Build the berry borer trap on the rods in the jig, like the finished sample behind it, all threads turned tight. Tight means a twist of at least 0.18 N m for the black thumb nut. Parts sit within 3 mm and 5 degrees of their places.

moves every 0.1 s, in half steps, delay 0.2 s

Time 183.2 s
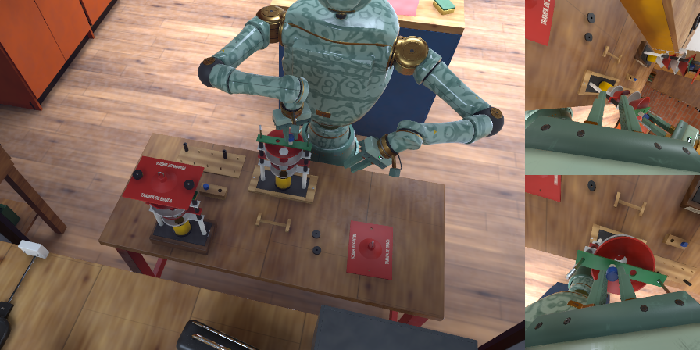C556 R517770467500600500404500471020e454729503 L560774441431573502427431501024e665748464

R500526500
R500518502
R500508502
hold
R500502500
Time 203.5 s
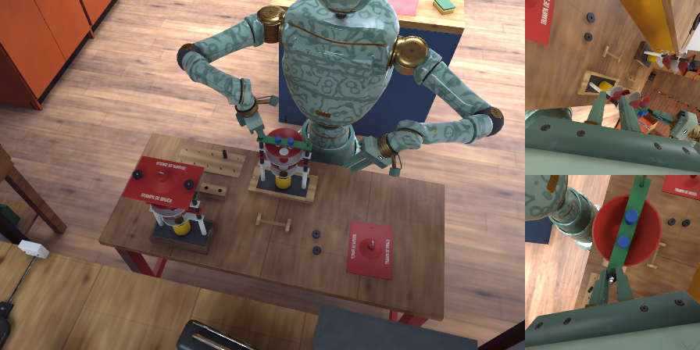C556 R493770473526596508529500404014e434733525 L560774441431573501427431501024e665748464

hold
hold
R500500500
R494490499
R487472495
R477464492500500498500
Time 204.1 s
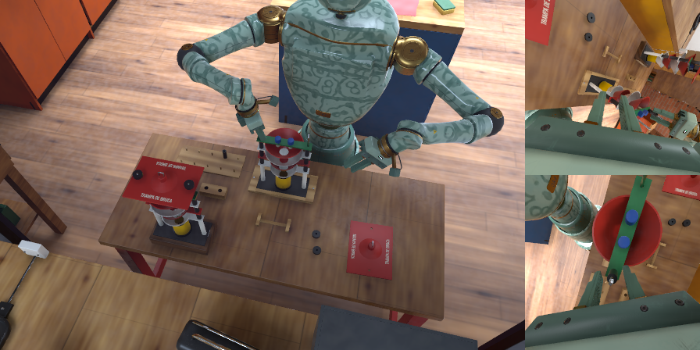C556 R493771473526596508529500404036e434733525 L560774441431573501427431501024e665748464

R471470491
R465490492501500496500
R459516490501500494500
R448538492502500492500
R435554497502500490500
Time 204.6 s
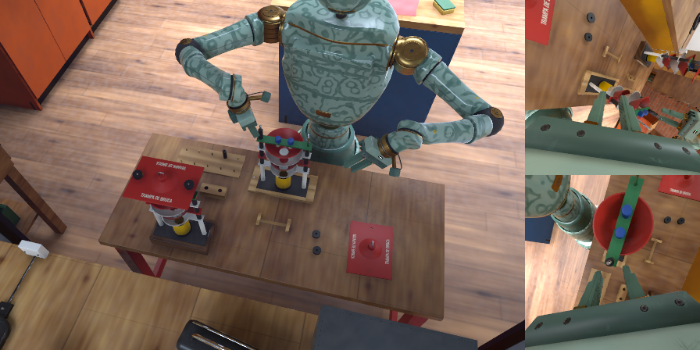C556 R487765471528596509529500404036e433729527 L560774441431573501427431501024e665748464

R428564508505500489500
R429568520505502489500
R437570532503502488500
R445574542502500490500
R453576550502500490500
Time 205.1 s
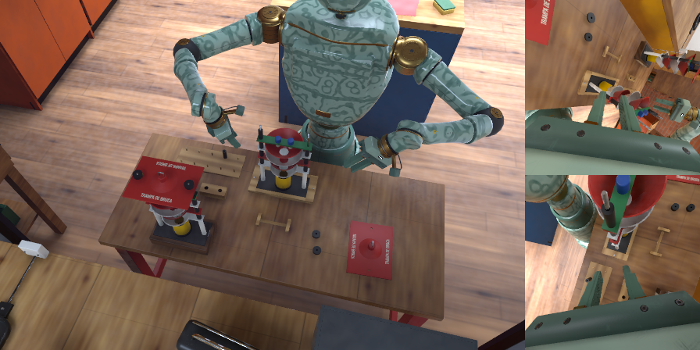C556 R470779472537592512529500404036e429736536 L560774441431573501427431501024e665748464

R458576554502500492500
R462576557502500492500
R466578558502500492500
R472580559501500494500
R474580558503500495500
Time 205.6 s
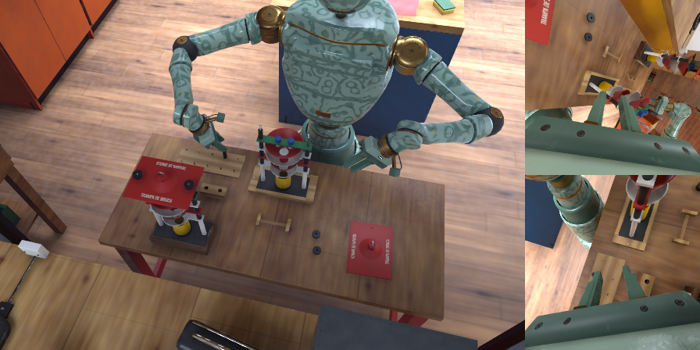C556 R457800485546588513529500404036e425743550 L560774441431573501427431501024e665748464

R480570551503500495500
R484554539501500496500
R490534526
R497514512
hold
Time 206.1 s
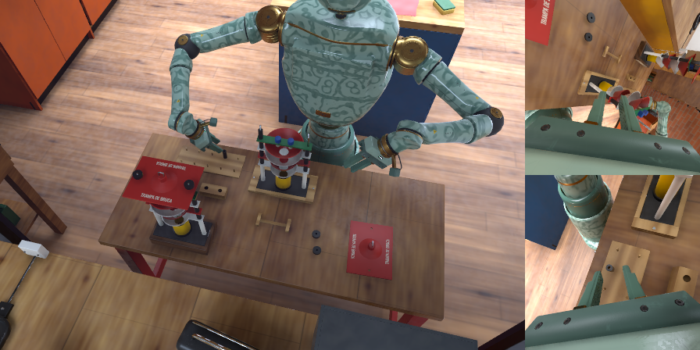C556 R450820498551585515529500404036e425749560 L560774441431573501427431501024e665748464

hold
R500500500
R504510501
R514530503
R519540505
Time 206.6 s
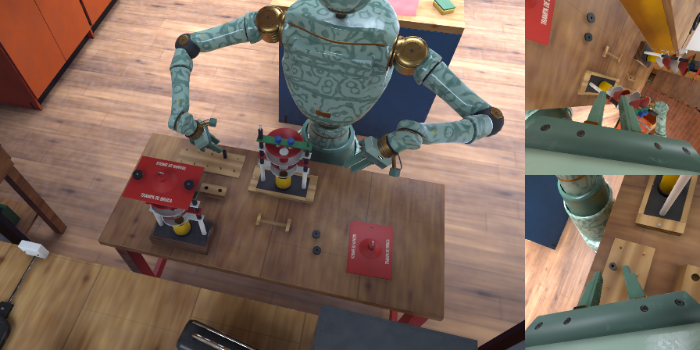C556 R450822500551585515529500404036e425749561 L560774441431573501427431501024e665748464

R519542507
R517538506
R515534506
R511526505
hold
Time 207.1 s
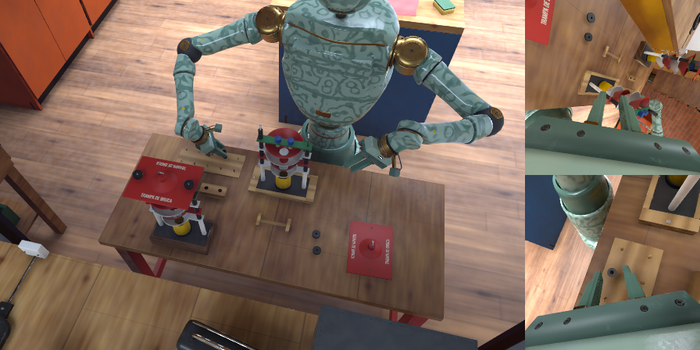C556 R454832501551585515529500404036e426753559 L560774441431573501427431501024e665748464

hold
R500498500
hold
R500500500500500500474
hold
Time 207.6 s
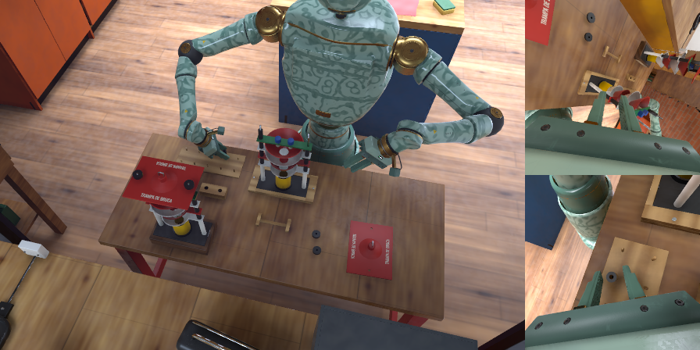C556 R456835501551585515528500404036e427755559 L560774441431573501427431501024e665748464

hold
hold
R502486500
R502462500500502500495
R506434499500504500500
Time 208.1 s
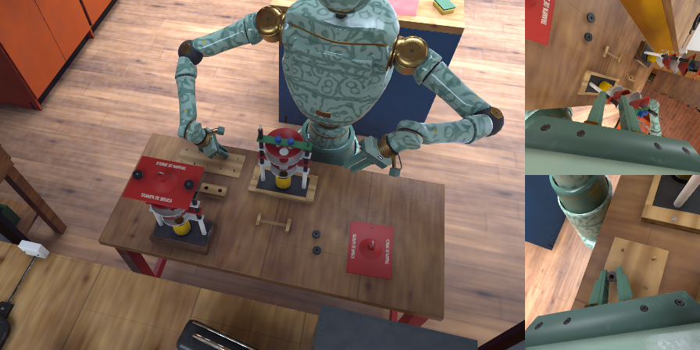C556 R456835501551585515528500404015e427755559 L560774441431573501427431501024e665748464

R516414500500506498500
R531406501500508498500
R545406502500510500500
R555408501500510500500
R563414496500512498500
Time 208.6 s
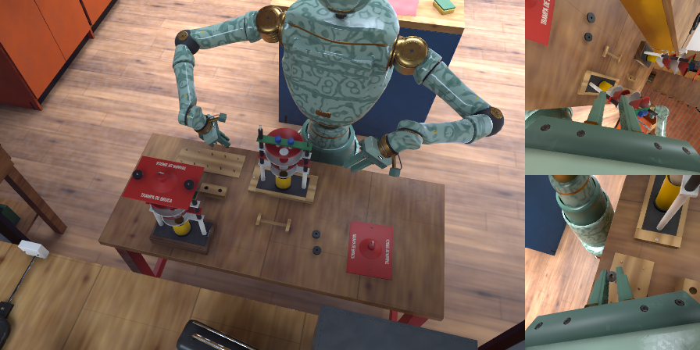C556 R460815501552585512523499403015e424748564 L560774441431573501427431501024e665748464

R567418493502512499500
R570422490500512498500
R573424487500512498500
R576426483500512498500
R577428477500514498500
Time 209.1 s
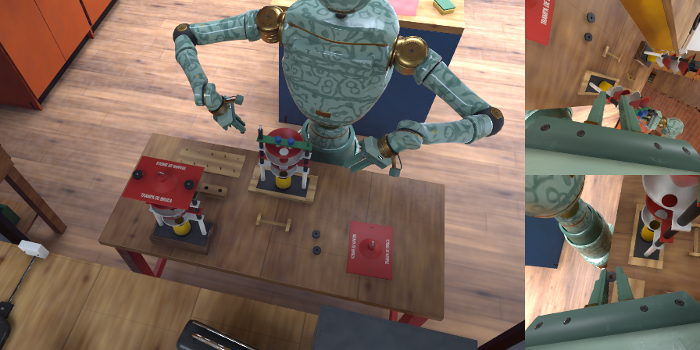C556 R478792500552585506512500401015e423743566 L560774441431573501427431501024e665748464

R578432473500514498500
R576436467500514498500
R575438460498514500500
R575440454498514500500
R574442450499514498500
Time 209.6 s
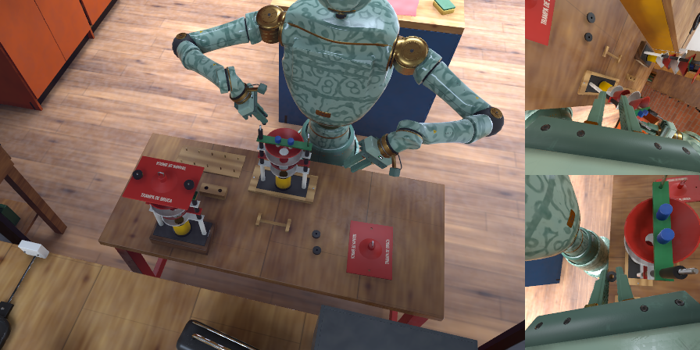C556 R498774493553585501500501400015e425742552 L560774441431573501427431501024e665748464

R571444443500516498500
R568448438500516500500
R567452434498516500500
R564454431498516500500
R555460435498514500500
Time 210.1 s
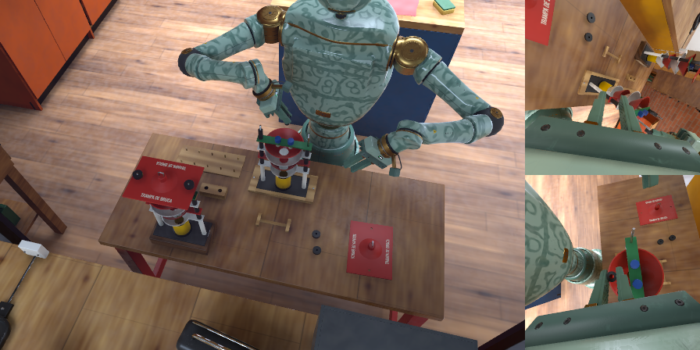C556 R518759478552585494487501401015e433739526 L560774441431573501427431501024e665748464

R542472446498510500500
R525484465499506498500
hold
hold
hold
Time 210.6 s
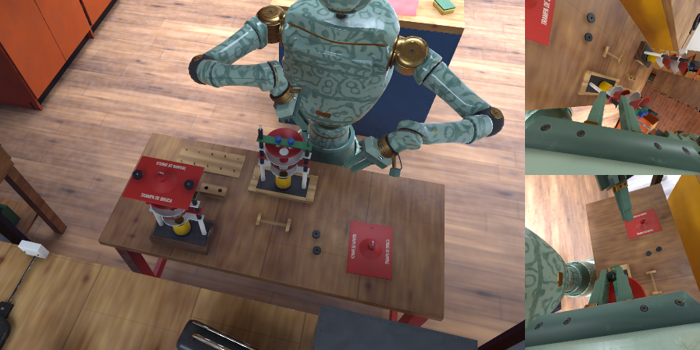C556 R529751464552585489477501403015e445733511 L560774441431573501427431501024e665748464

R500500500
R506500499
R519500498
R521502497
R515508499
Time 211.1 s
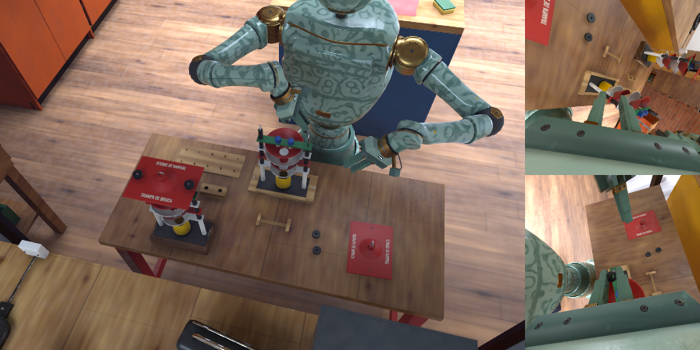C556 R530751464552584488477501403015e445733510 L560774441431573501427431501024e665748464

R508512502
R502512500
R500512500
R500514500
R500512502
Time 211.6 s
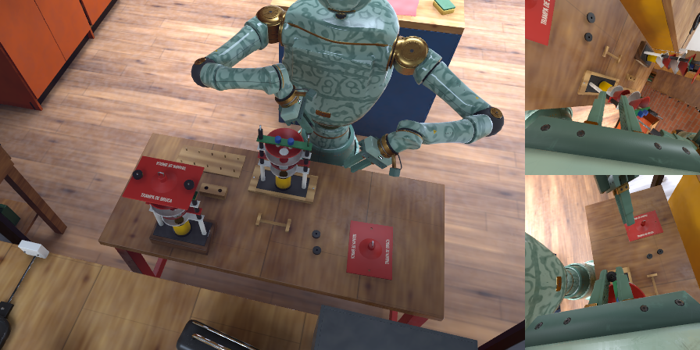C556 R533754464552584488477501403015e447734508 L560774441431573501427431501024e665748464

hold
R500502500
hold
hold
R500524500
R500548500
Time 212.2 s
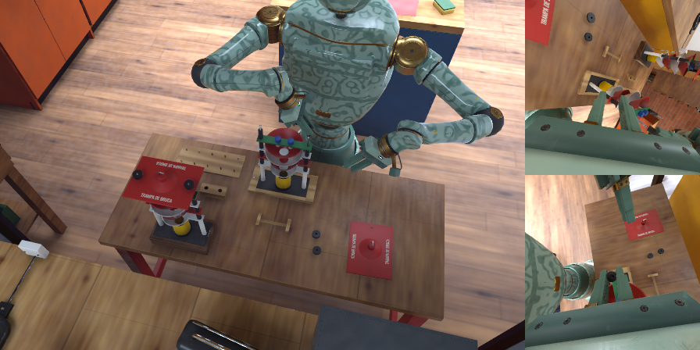C556 R533756464552584488477501403015e447735509 L560774441431573501427431501024e665748464

R500558500
R500560500
R500556500
R500532500
R500510502
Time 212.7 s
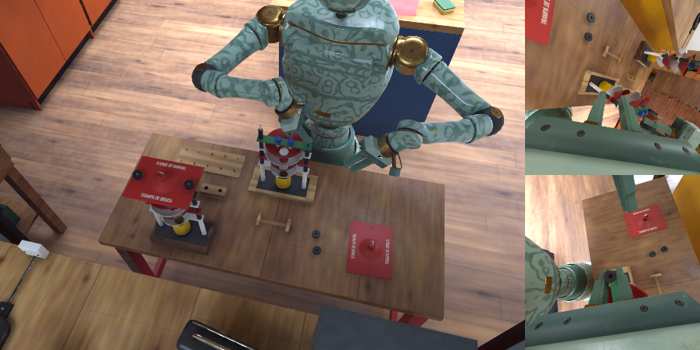C556 R533768464552584488477501403015e446742511 L560774441431573501427431501024e665748464

hold
hold
hold
R500498500500500500522 L500500502500500500524
hold
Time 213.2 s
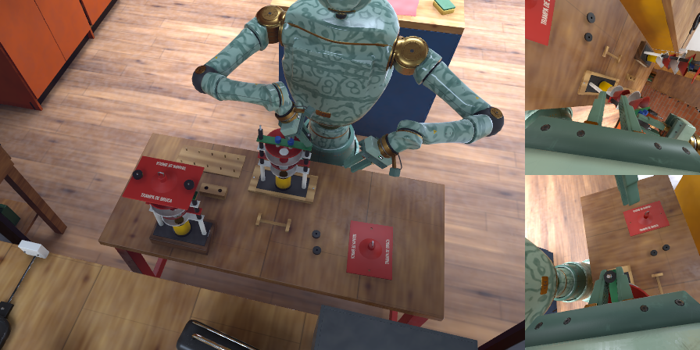C556 R533771464552584488477501403015e446744511 L560774441431573501427431501024e665748464

hold
hold
R491490504
R473474508 L500498500
R450460511500504500500
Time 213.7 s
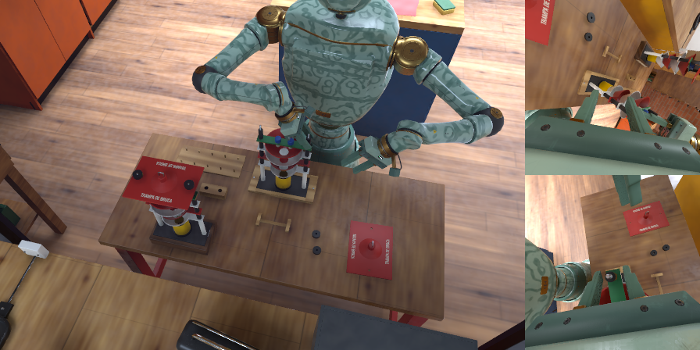C556 R533770464552584488477501403037e446744511 L560774441431573501427431501048e665748464

R429450512500508500500
R413450512500514500500
R403456510500518500500
R397462510500520500500
R395468510500522500500
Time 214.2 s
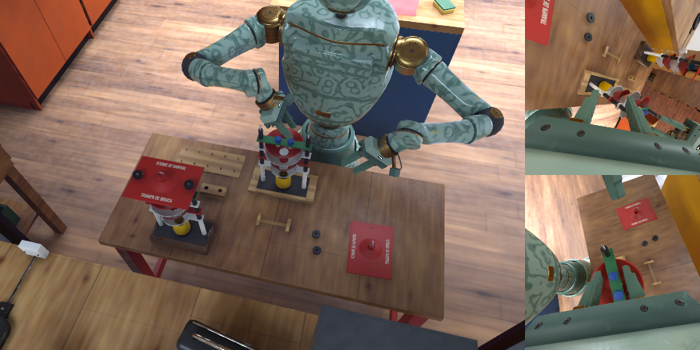C556 R515759466551584484470500405037e437738520 L560774441431573502427431501048e665748464

R393470509500524500500
R392472511502524500500
R392476511501522502500
R393478509500522502500
R391480509500524500500
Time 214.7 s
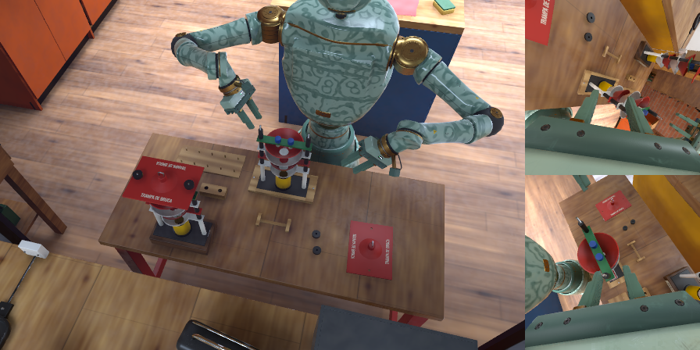C556 R486751469547584474450501413037e427733540 L560774441431573502427431501048e665748464

R390482511500524500500
R405486510500520502500
R424490507501516502500
R452494503502510500500
R479496501
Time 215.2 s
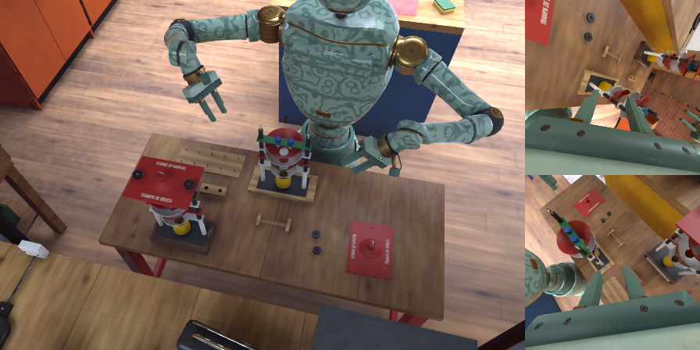C556 R459746471541584465434500425037e423731556 L560774441431573501427431501048e665748464

R496498501500502502500
hold
hold
L503504497500498498500
L508528477498494489500
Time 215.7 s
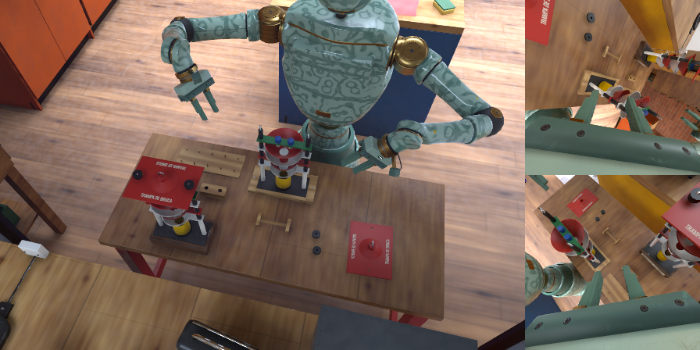C556 R454746471539585464431500427037e423730558 L560774441431573501427431501048e665748464

L518570443494486472500e473524483
L533612411492476455500e452546476
L552642393490466440500e438558475
L569648391484460430500e429560477
L578634404478458429500e428560483
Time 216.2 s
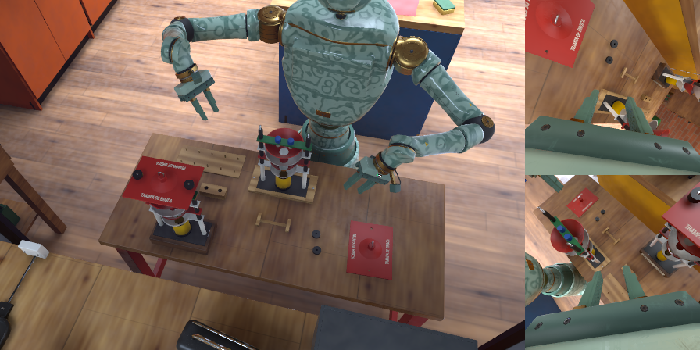C556 R454746471539585464431500427037e423730558 L565792427451587491413451493048e659753461

L575602427478464435500e434552491
L559568452481474450500e448540496
L533532475487484470500
L514512493
hold
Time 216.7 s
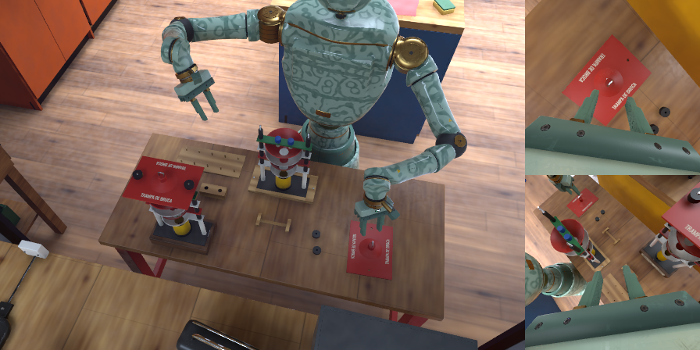C556 R454746471539585464431500427037e423730557 L582820406508595469405497469048e643767457

hold
L501516494498500500500
L503534488
L503542488
L504540491
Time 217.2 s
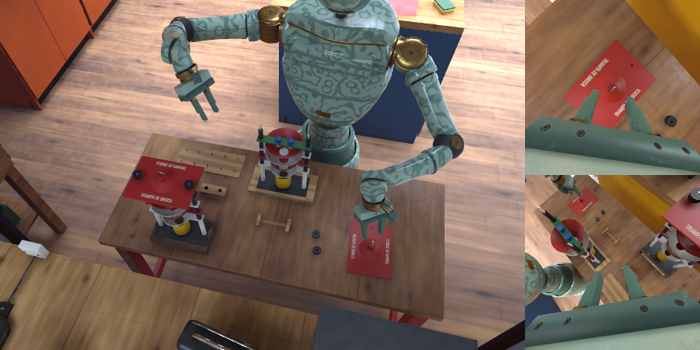C556 R454746471539585464431500427037e423730557 L583823405511594467406500467048e641769457

L504536491
L504530491
L504528493
L503526495
L501516496
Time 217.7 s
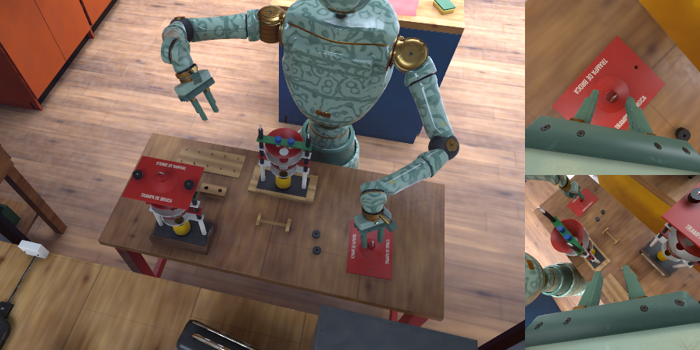C556 R454746471539585464431500427037e423730557 L584833402511594468406500467048e639772459

L500504498
hold
hold
L500498500500500500468
hold
hold
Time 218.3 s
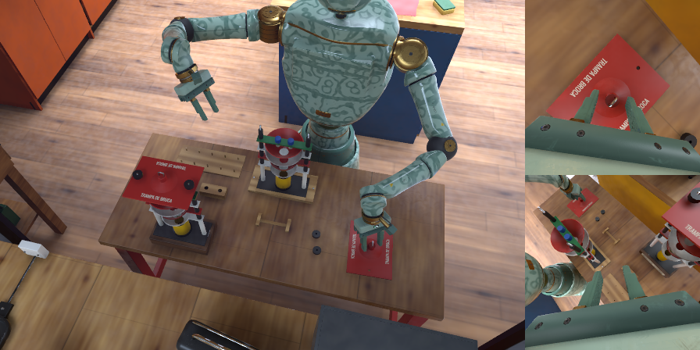C556 R454746471539585464431500427037e423730557 L584836401511594467405500467048e638773459

hold
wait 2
L501488502498500500490
L501468502
L500444500500500500500
L500426500
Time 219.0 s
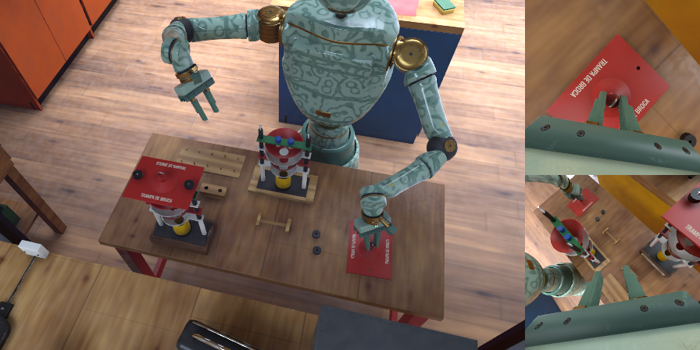C556 R454746471539585464431500427037e423730557 L584835401511594467405500467023e638773459

L500426502
L500440500
L500462500
L500482500
hold
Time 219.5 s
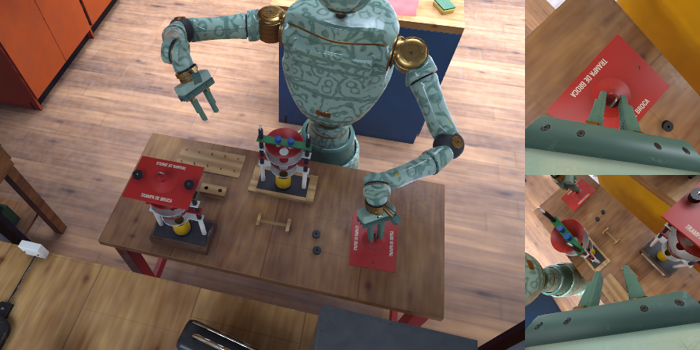C556 R454746471539585464431500427037e423730557 L584819401511594467405500467023e640767456

hold
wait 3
L499500504
hold
hold
hold
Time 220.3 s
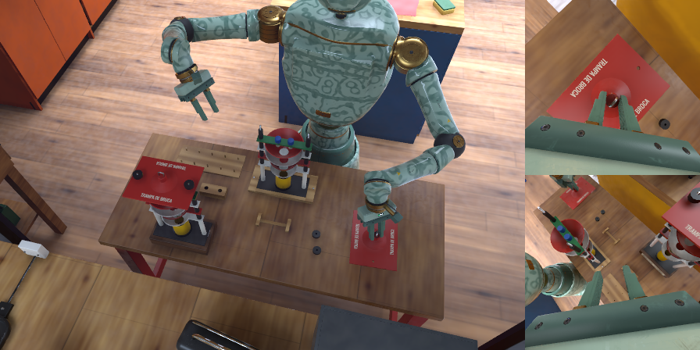C556 R454746471539585464431500427037e423730557 L584817401511594467405500467023e641766456

B500498496
B502493482
B504486464
B505479449
B505475440
B505475439
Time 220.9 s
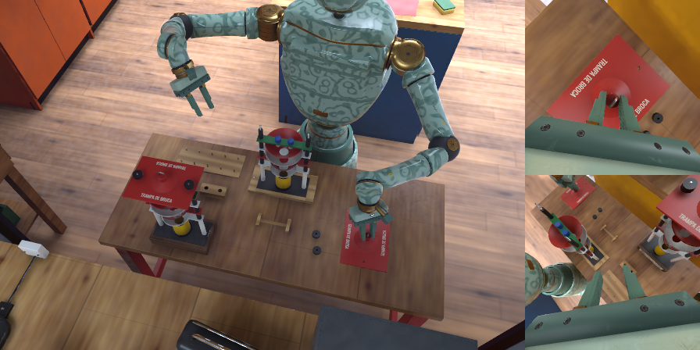C556 R447745477537585462428500431037e420730565 L573817401509594467404499472023e632766452

B504478444
B504483457
B503489473
hold
hold
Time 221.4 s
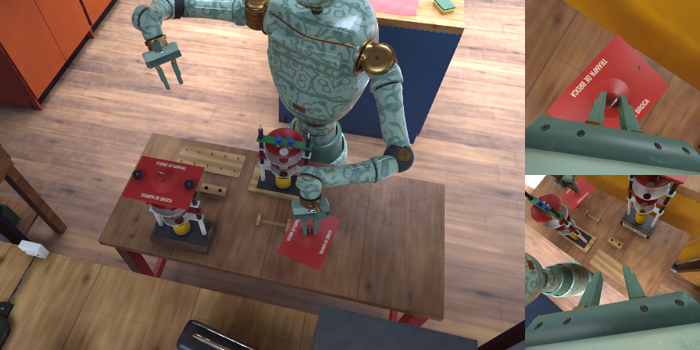C556 R420746506529584455415500447037e412730598 L527817406503594465400500493023e596766443

hold
hold
hold
hold
hold
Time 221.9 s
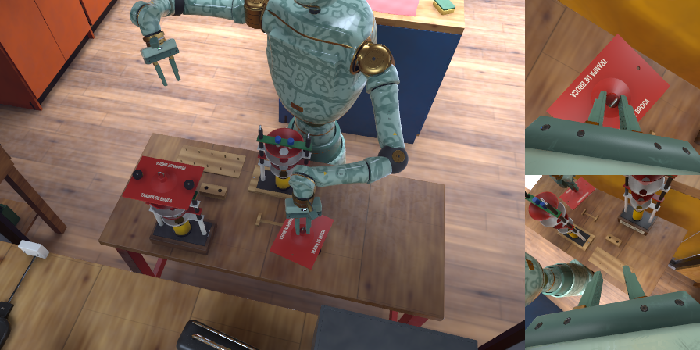C556 R418746508528585454414500449037e412730600 L524817406502594465400500494023e594766443

hold
hold
L498472501500504500500
L493444503500510500500
L489420504500516500500
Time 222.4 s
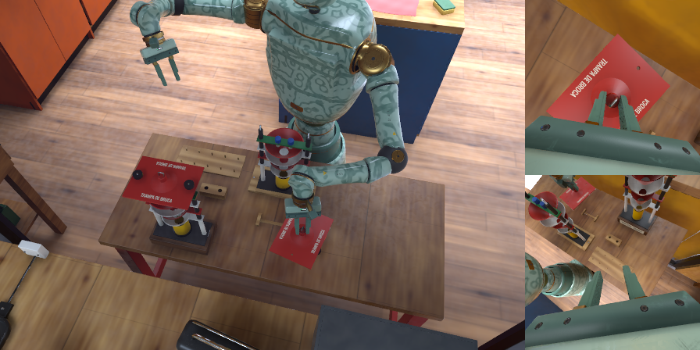C556 R418746509528585454414500449037e412730600 L524817406502594465400500494023e594766443

L485404505500520500500
L482396508500524500500
L481394510500526500500
L480396514500530500500
L481398520500532500500
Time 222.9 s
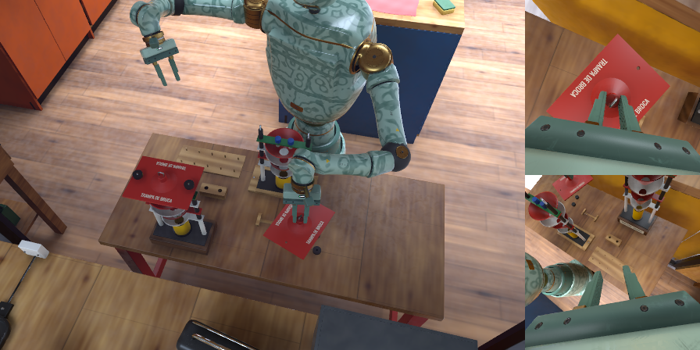C556 R418746508528585454414500449037e412730600 L521796407496594465401500510023e593758439

L481404528500532500500
L481412535500534500500
L482422539500536500500
L483432545500536500500
L484442552500536500500
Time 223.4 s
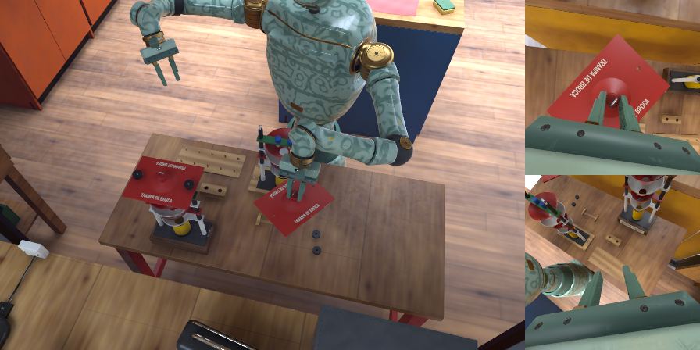C556 R418746509528585454414500449037e412730600 L516770413487594468408500539023e590745436

L486452558500534500500
L489460565500534500500
L489468571502536500500
L492474578502536500500
L493480583500534500500e486492499
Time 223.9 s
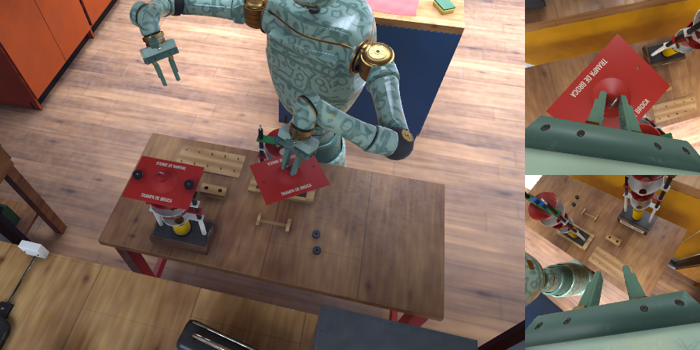C556 R418746508528585454414500449037e412730600 L512755428477594473426501567023e589737434

L495488589500534500500
L496492596502536499500
L496496602502536499500
L499498600502534500500
L500500584500526500500
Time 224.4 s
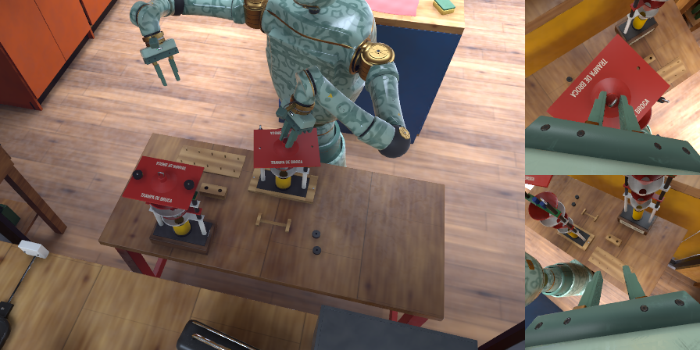C556 R418746508528585454414500449037e412730600 L510751451470594483452501588023e585734434

L500500562500518500500
L500500533502510500500
L501498513502504500500
hold
hold
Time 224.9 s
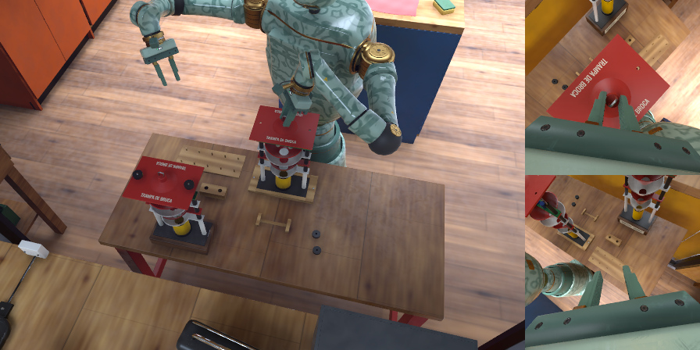C556 R418746509528585454414500449037e412730600 L510751469467594489472501596023e579731434

L498504500
L496510499
L498512500
L500510500
L502510500e498518501
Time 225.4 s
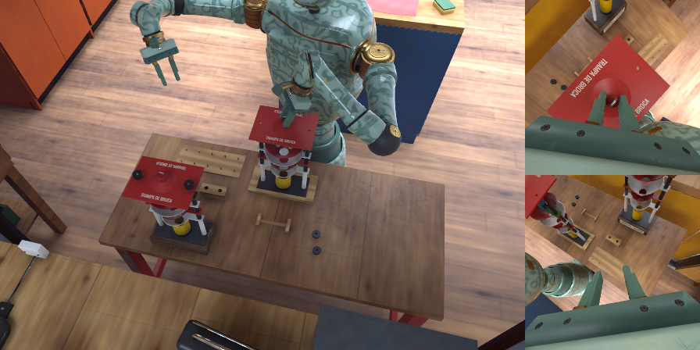C556 R418746509528585454414500449037e412730600 L510752470467594490472501596023e578732434

L502512500
L501510502
hold
hold
hold
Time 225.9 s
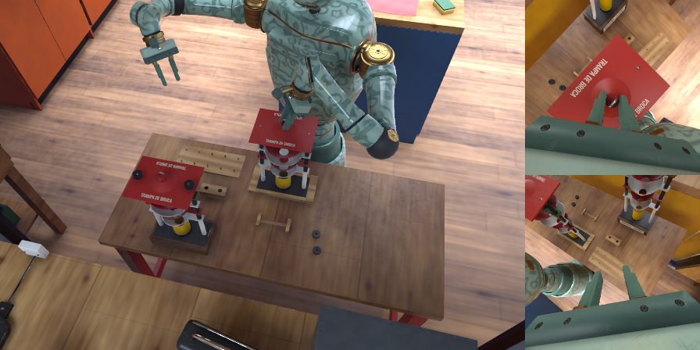C556 R418746508528585454414500449037e412730600 L509755469467594490472501596023e578736435

L500508500
L500518500
L502520500
L502516500
hold
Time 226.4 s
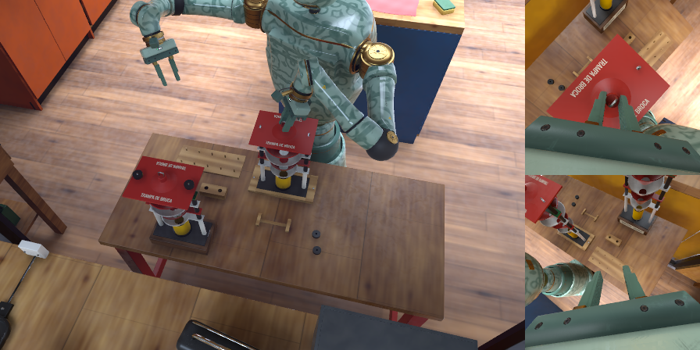C556 R418746509528585454414500449037e412730600 L509758469467594490472500596023e578738435

hold
hold
L500502502500500500525
hold
hold
hold
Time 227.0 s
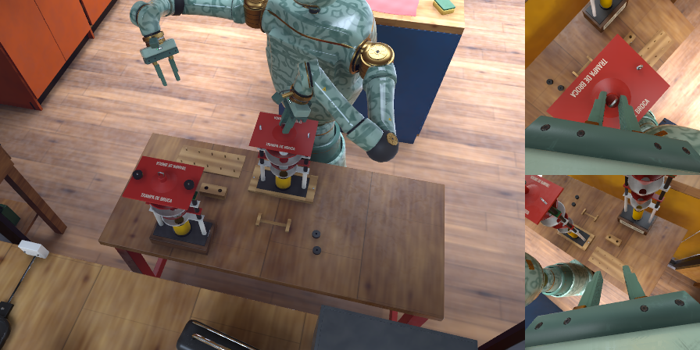C556 R418746509528585454414500449037e412730600 L509759469467594490472501596023e579740435

L502496500
L510476502
L518454504500498500500
L524440495504490499500
L527436482509482498500
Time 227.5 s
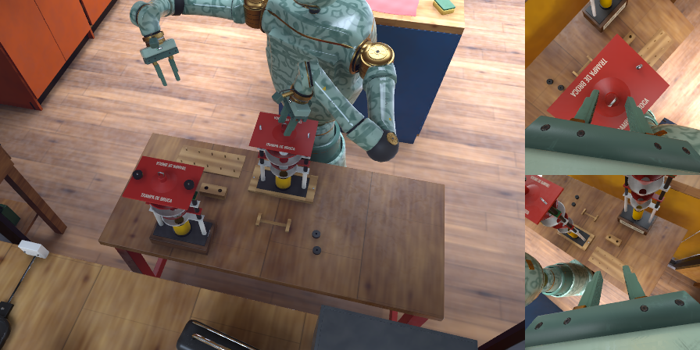C556 R418746508528585454414500449037e412730600 L510758470467594490472501596048e579738435

L526446469511474496500
L523460462512468495500
L520468458512466495500
L520472458512466495500
L521478456512466495500
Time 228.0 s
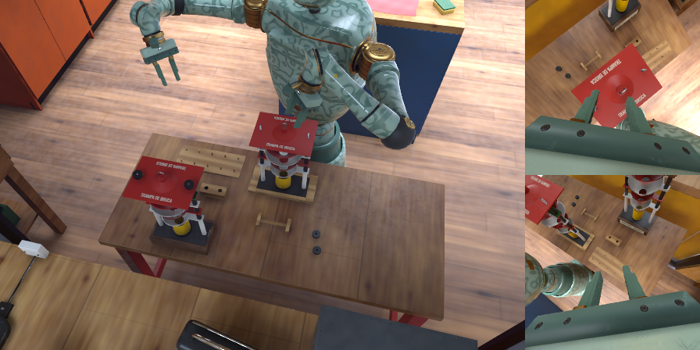C556 R418746509528585454414500449037e412730600 L516744464471595491455495589048e587724435

L520486458511466496500
L520494458509466496500
L520502458510466494500
L520516458510464494500
L520526458508464494500
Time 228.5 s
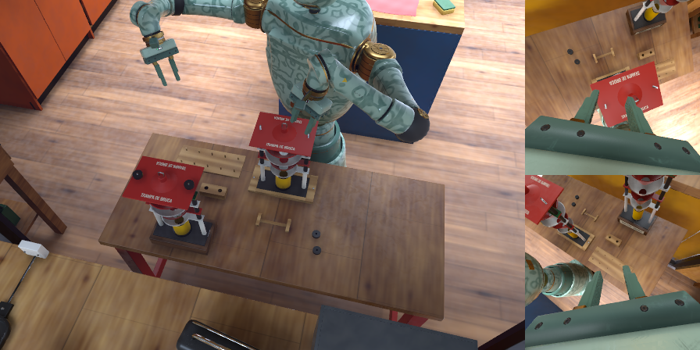C556 R418746509528585454414500449037e412730600 L522739452478597493429489569048e595719436

L520538458508466494500
L520550458507466496500
L520566458505464495500e518540500
L520576458506466493500
L520586460506468493500
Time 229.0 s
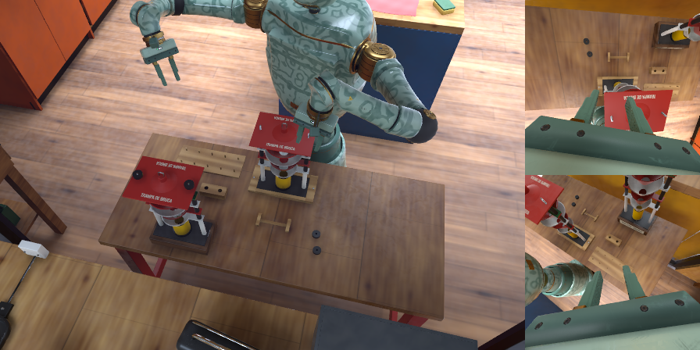C556 R418746509528585454414500449037e412730600 L527748440485599496410488541048e602722437

L519594461505468495500
L517598465503470495500
L516600469503472495500
L513600470503474497500
L513600472501476496500
